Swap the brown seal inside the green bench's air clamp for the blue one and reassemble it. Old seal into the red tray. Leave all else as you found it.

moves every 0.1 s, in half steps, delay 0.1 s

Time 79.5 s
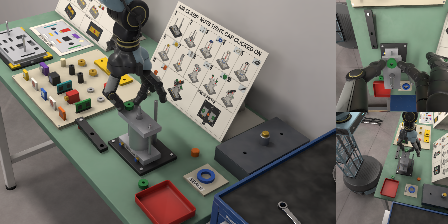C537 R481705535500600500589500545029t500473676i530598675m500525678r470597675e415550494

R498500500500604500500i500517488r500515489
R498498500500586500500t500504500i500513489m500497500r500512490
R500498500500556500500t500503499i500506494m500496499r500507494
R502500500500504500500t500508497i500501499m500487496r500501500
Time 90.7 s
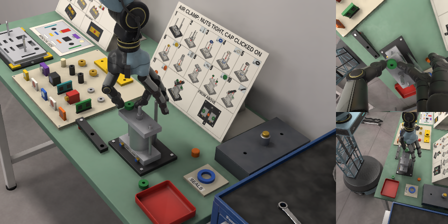C537 R481705535500600500599500489025t500474675i530601674m500523677r470601673e413549500

R500500500500504500500t500518493i500504497m500473489r500504498
R498500500500446500500t500517494i500492505m500475490r500492505
R498500500500408500500t500517494m500475490r500492505e515502462
R500498498500396500500i500492505r500492505
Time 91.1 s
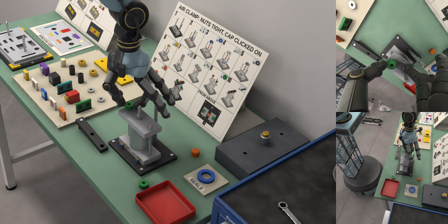C537 R481705535500600500598500482021t500476675i530611667m500521677r470611667e412549502

R500498498500394500500i500492505m500474489r500492505
R500500500500394500500i500492505r500492505
R500500500500396500500i500491504r500491504
R500500500500396500500e520510455
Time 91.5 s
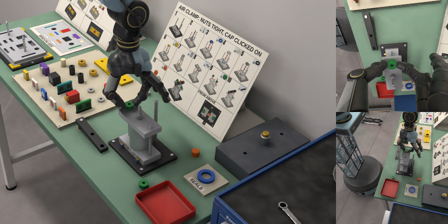C537 R481705535500600500583500556021t500477675i530602673m500521677r470602673e416550493

R500500500500396500500
R500500500500396500500
R500500500500396500500i500499501r500499501
R500500500500414500500t500509497m500487495
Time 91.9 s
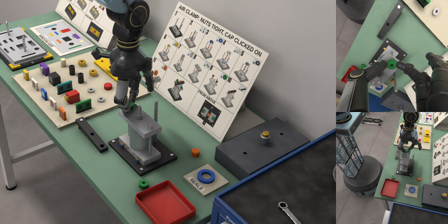C537 R481705535500600500522500598021t500476675i530595675m500521677r470595675e419552484

R502500500500446500500t500501500i500500499m500500501r500500499
R502500500500496500500t500499500i500500499m500501500r500500499
R500500500500554500500
R500500502500592500500i500501500r500501500
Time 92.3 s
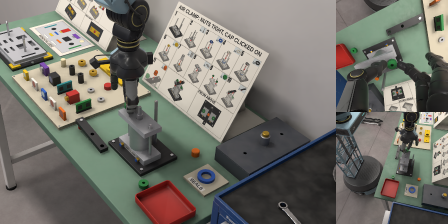C537 R481705535500600500483500599024t500476675i530594675m500523678r470595675e421553480

R498500502500604500500t500499500i500503499m500499500r500502499e483488539
R500500500500606500500
R500500498500606500500i500501500
R500498500500604500500m500499499r500501500
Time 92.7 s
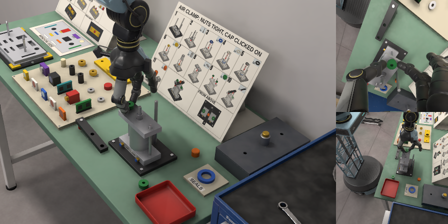C537 R481705535500600500551500586026t500474675i530597675m500523677r470596675e418551488

R498498500500604500500t500501499
R500500500500604500500
R500500500500604500500t500501500
R500500500500602500500
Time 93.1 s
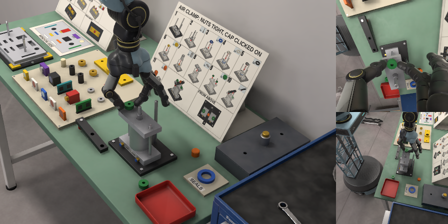C537 R481705535500600500596500527026t500474675i530597675m500523677r470598674e414549497

R500500500500586500500t500504499i500525484m500493498r500525485
R500500500500556500500t500511496i500519489m500482494r500519489
R500500500500526500500t500517494i500507496m500474490r500506497
R498500500500508500500i500492505r500492505e500500498
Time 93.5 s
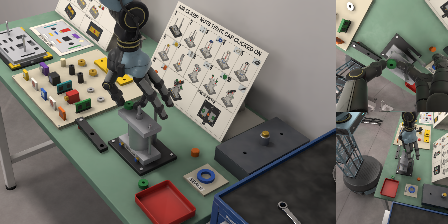C537 R481705535500600500594500467023t500475675i530614665m500521676r470615665e412549503

Rt500517494i500492505m500475490e501500494
Ri500492505r500492505
Ri500492505r500492505
Ri500492505r500492505
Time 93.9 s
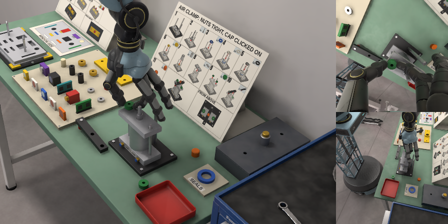C537 R481705535500600500593500464021t500477675i530606670m500521676r470607670e412549503

Ri500492504r500494503
hold
hold
R498500500500458500500i500498501r500497501
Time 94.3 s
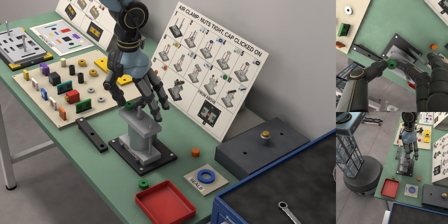C537 R481705535500600500593500464021t500477675i530597675m500521676r470598675e412549503

R498500500500416500500
R500500500500396500500
R500500500500396500500
R500500500500396500500
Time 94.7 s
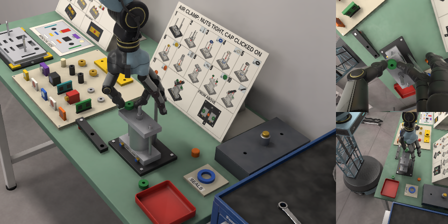C537 R481705535500600500599500511021t500477675i530595676m500521677r470595676e413549498

R500500500500396500500
R500500500500396500500e522510453
R500500500500396502500
R500500500500396502500
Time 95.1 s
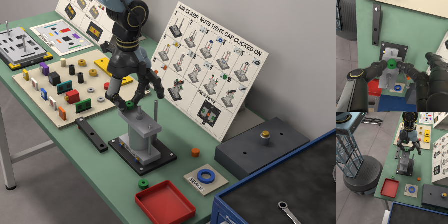C537 R481705535501600500565500576021t500477675i530595676m500521677r470595676e417550490

R500500500500396500500
R500500500500400500500t500512496m500480493
R500500500500428500500t500504499m500493498
R500500500500466500500t500499500m500501500
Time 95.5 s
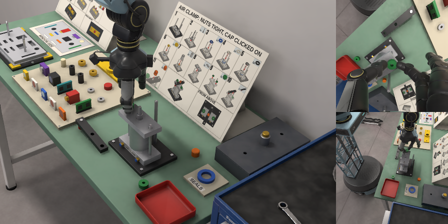C537 R481705535500600500495500600021t500477675i530595676m500521677r470595676e421553481

R498500502500526500500
R500502502500576500500
R500500502500602500500
R498500500500606500500e483488539
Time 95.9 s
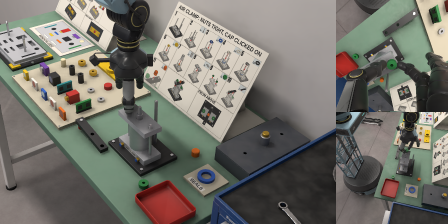C537 R481705535500600500505500600025t500474675i530595676m500523677r470595676e421552482

R498500500500606500500
R500500498500604500500
R500498500500604500500t500502499
R500498500500604500500
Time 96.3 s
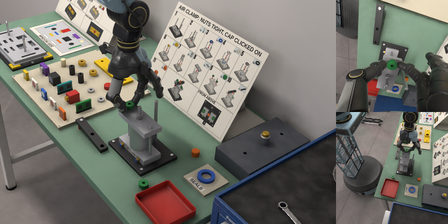C537 R481705535500600500573500568026t500474675i530595676m500523677r470595676e417550491

R500500500500604500500
R500500500500604500500m500498499
R500500500500598500500t500500501i500529481m500497500r500529481
R500500500500570500500t500507498i500524485m500487496r500524485
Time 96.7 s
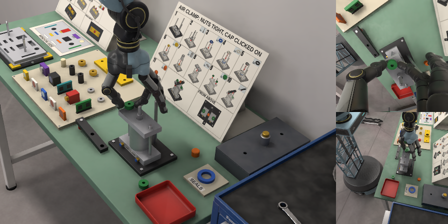C537 R481705535500600500600500499025t500475674i530595676m500524677r470595676e413549500

R500500500500532500500t500514495i500512493m500477491r500512493
R498500498498474500500t500517494i500492505m500474489r500492505e506502485
R498500498498424500500t500517494i500492505m500474489r500492505
R500498498500400500500i500492505r500492505
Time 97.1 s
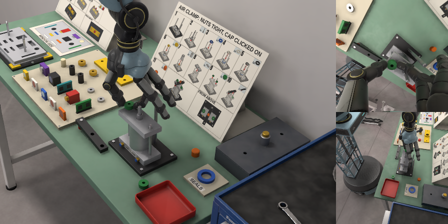C537 R481705535500600500597500475022t500477674i530613666m500522677r470614665e412549502

R500498498500394500500i500492505r500492505
R500498498500392500500i500492504r500492504
R500498498500392500500i500492504r500492504
R500500500500394500500i500492504r500493504
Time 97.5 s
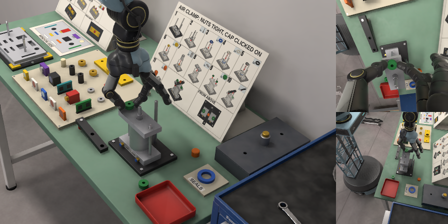C537 R481705535500600499589500546021t500477675i530603672m500522677r470603672e415550494

R500500500500396502500
R502498500500396502500r500496503
R502498500500396500500e523514448
R502498500502400500500t500512496m500480493r500498501
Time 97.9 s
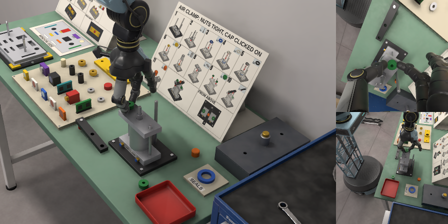C537 R481705535500600499532501595021t500477675i530595676m500521677r470597676e419551486

R502500500502428500500t500504499m500493498r500500499
R502500502500466500500t500500499i500501500m500501500r500502499
R500500502500526500500t500499500
R500500502500576500500
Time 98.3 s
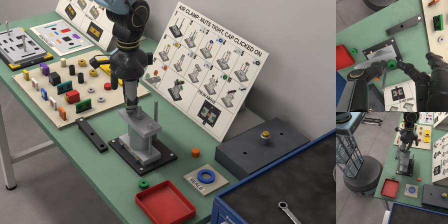C537 R481705535500600500480500598024t500475675i530595676m500522677r470596676e422554478

R500500502500602500500
R498500500500606500500
R500500500500606500500
R500500500500604500500t500502499
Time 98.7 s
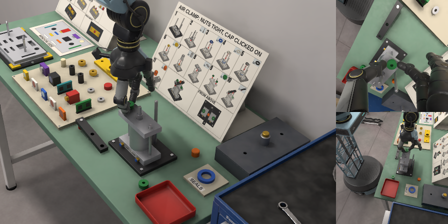C537 R481705535500600500542500591026t500474675i530596676m500523677r470598675e419551486

R500498500500604500500
R498498500500604500500
R500500500500604500500
R500500500500604500500m500498499e486498534
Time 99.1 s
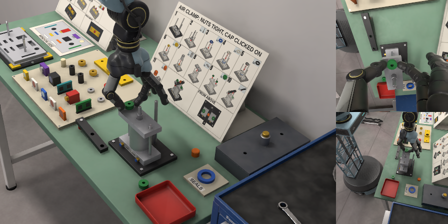C537 R481705535500600500593500536025t500475675i530596676m500524677r470598675e415549496

R500500500498598500500t500501500i500528481r500527482
R500500500498572500500t500507498i500523486m500487496r500522486
R500500502500534500500t500514496i500511493m500477492r500510494
R500500500500474500500t500517494i500492505m500474490r500496503
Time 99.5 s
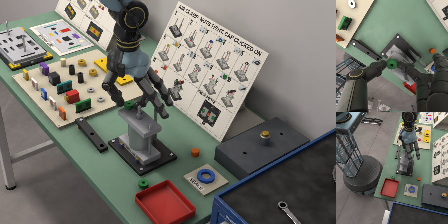C537 R481705535500600500596500470024t500475675i530615665m500523677r470616664e412549503

R500498498500422500500i500492506m500474490r500492506
R500498500500398500500t500517494i500492505r500493505
R498500500500394500500i500492505r500494504
R500500500500396500500i500492505r500495503
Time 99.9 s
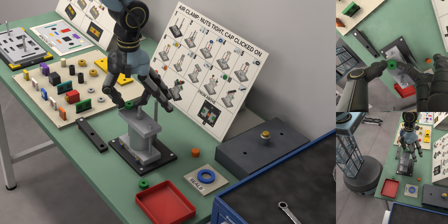C537 R481705535500600500599500511021t500477675i530609669m500521677r470611668e414549499

R500500500500396500500i500492505r500496502e520506453
R500500500500396500500i500493503r500496502
R500500500500396502500i500496502r500495502
R500500500500396502500i500497501r500495503
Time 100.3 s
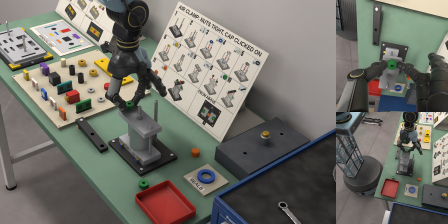C537 R481705535501600499565500576021t500477675i530599675m500521677r470605672e417550490

R500500500502396500500i500497501r500494503
R500500500502402500500t500513495i500498501m500481493r500496502
R500500500500428500500t500504499i500501500m500493498r500500499
R500500502500466500500t500499500i500502499m500501500r500504498
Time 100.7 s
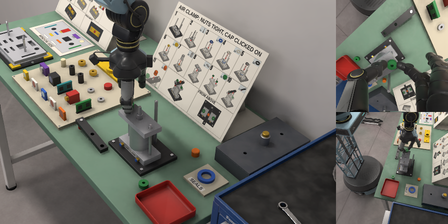C537 R481705535500600500496500600021t500477675i530595676m500521677r470598675e421553481

R500500502500526500500r500504498
R500500500500576500500t500499500
R500500500500602500500e483490539
R498500500500606500500
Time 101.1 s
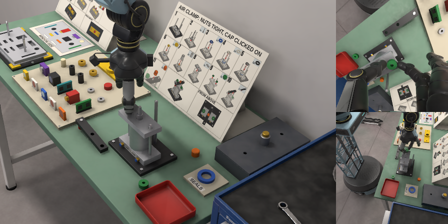C537 R481705535500600500505500600026t500474675i530597675m500523677r470602673e420552482

R500500500500604500500
R500500502500604500500t500501499
R500498500500604500500
R500500498500604500500
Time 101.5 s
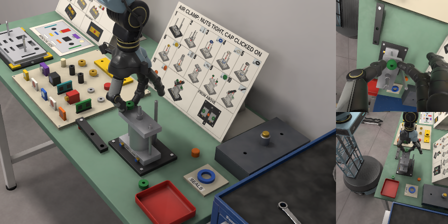C537 R481705535500600500573500568026t500474675i530597675m500523677r470602673e417550491

R500500500500604500500
R498500500500604500500t500501500
R500498500500598500500i500527482m500497499r500522484
R500500500500570500500t500507498i500522486m500486496r500518488e493498521
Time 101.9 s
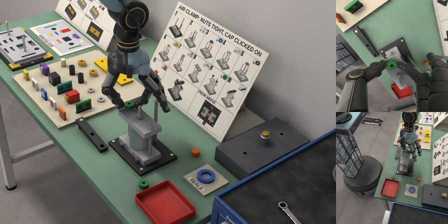C537 R481705535500600500600500499026t500474675i530597675m500524677r470602673e413549500

R500500500500540500500t500514495i500510494m500476491r500507496
R498500498500516500500t500516494i500492505m500474489r500492505
R498500500t500517494i500492505m500475489r500492506
Ri500492505r500492505
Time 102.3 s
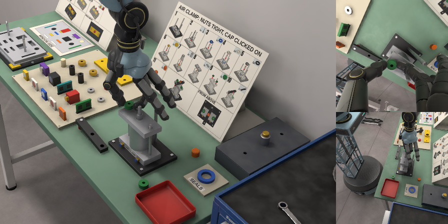C537 R481705535500600500593500464021t500476674i530614665m500521677r470614665e412549503

Ri500492505r500492505
R498498500500492500500r500492505
R498498500500458500500i500492504r500492505
R498500500500420500500i500492504m500474489r500493504
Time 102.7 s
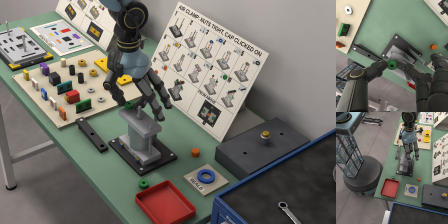C537 R481705535500600500594500466021t500477674i530603672m500521677r470604672e412549503

R500500500500398500500
R500498500500394500500
R500498500500396500500
R500500500500396500500
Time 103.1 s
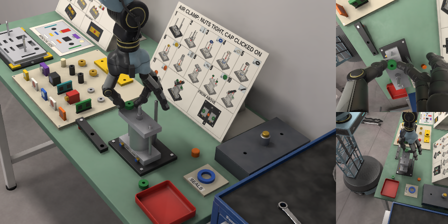C537 R481705535500600500596500530021t500477674i530596675m500521677r470598675e414549496

R500500498500396500500e522510453
R500500498500396500500
R500500500500396500500
R500500500500396500500
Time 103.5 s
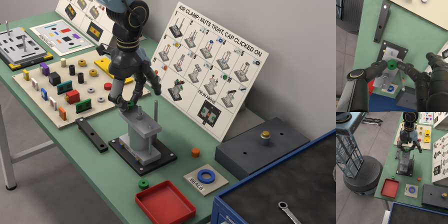C537 R481705535500600500549500587021t500477674i530596676m500521677r470598675e418551487

R500500500500402500500t500512496i500499501m500480493r500499500
R500500500500430500500t500504499i500499500m500493498
R500500500500466500500t500499500i500500499m500500499r500501500
R500500502500526500500i500501500m500500499r500501500
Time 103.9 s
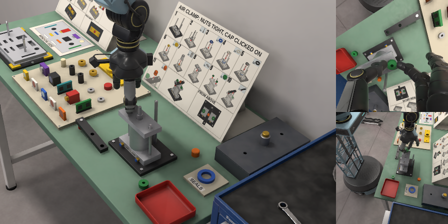C537 R481705535500600500484500599022t500476675i530595676m500521677r470597676e422553480

R500500500500576502500i500501500
R500500500500602500500m500499500
R500500500500606500500e481490539
R498500500500604500500
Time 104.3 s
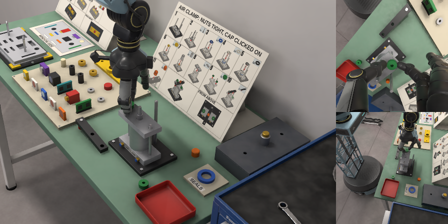C537 R481705535500600500525500597025t500475675i530596676m500523677r470598675e420552485

R500500500500604500500
R500500500500604500500
R500500500500604500500m500498500
R500500500500604500500
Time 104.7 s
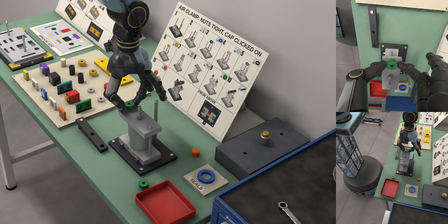C537 R481705535500600500585500553025t500475675i530596676m500523677r470598675e416550493

R500500500500604500500m500497499
R500498500500598500500i500528482m500497499r500526482e486498532
R500498500500570500500t500508498i500524486m500486496r500521486
R500500500500540500500t500514495i500511493m500476491r500510493
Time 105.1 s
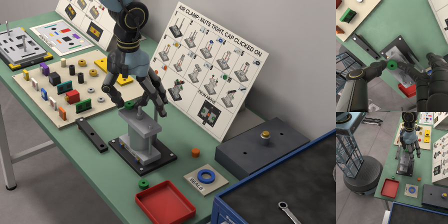C537 R481705535500600500598500482025t500475675i530601673m500523677r470603673e412549501

R498500500498516500500t500517494i500494504m500474489r500493505
Rt500517494m500474489r500492505
R498500500500500500500i500492505r500492505
Ri500492505r500492505
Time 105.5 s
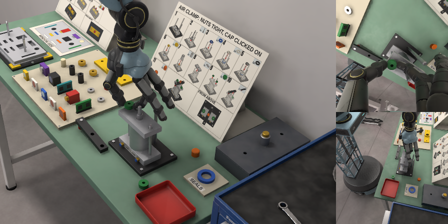C537 R481705535500600500593500464021t500477674i530611667m500521677r470610668e411549503

R498500500500492500500i500492505r500492505
R498500500500458500500i500492505r500492505
R498500500500420500500i500493504r500493504
R500500500500398500500
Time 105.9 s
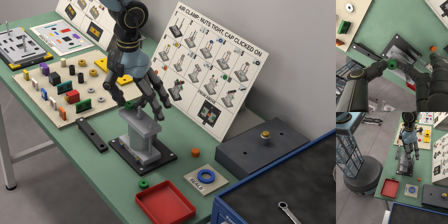C537 R481705535500600500597500475021t500477674i530602673m500521677r470601673e412549502

R500500500500394500500
R500500498500394500500
R501500494500394502500e522508451
R501500496500394502500
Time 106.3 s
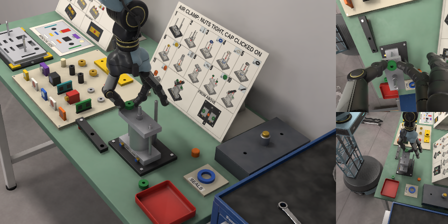C537 R481705536501600500588500547021t500477675i530598676m500521677r470597676e415550495

R505500493500396500500
R505500495500396500500
R502498500500394500500
R508498499500400500500t500512496m500480493
